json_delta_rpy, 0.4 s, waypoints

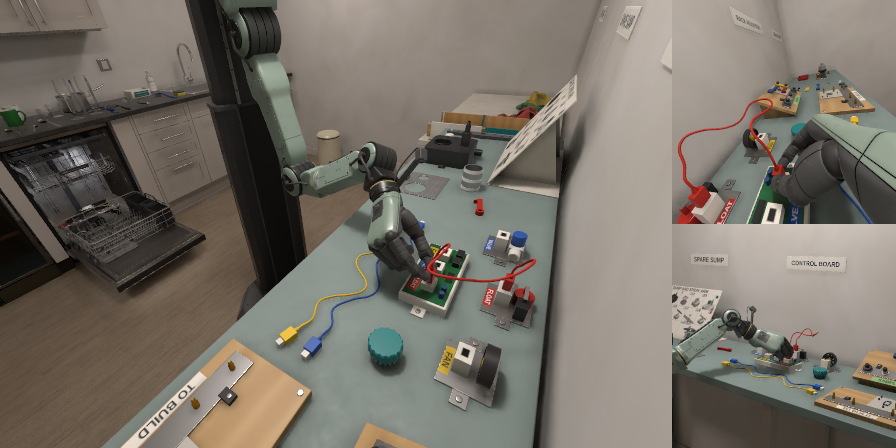R 728 19 63, 71 24 -66, 34 -94 2, 3, tips 20 42 148, 22 73 150, 9 54 76, -14 52 68. Base. Camera 1008 -336 459, -72 42 -56, 54 84 -6

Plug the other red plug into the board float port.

{"arm": {"position": {"x": 0.8, "y": 0.9, "z": -16.3}, "rotation": {"roll": 0.5, "pitch": 1.3, "yaw": 0.5}, "grip": 0.00, "thumb": {"thumb_x": 3.8, "thumb_y": 39.3, "thumb_z": -18.8}, "index": {"index_x": 6.8, "index_y": -39.9, "index_z": -20.9}, "middle": {"middle_x": 0.0, "middle_y": -0.8, "middle_z": 0.5}, "ring": {"ring_x": 0.0, "ring_y": 0.0, "ring_z": 0.1}}, "base": {"forward": 0.1, "left": 0.0, "turn_left": 0.0}}
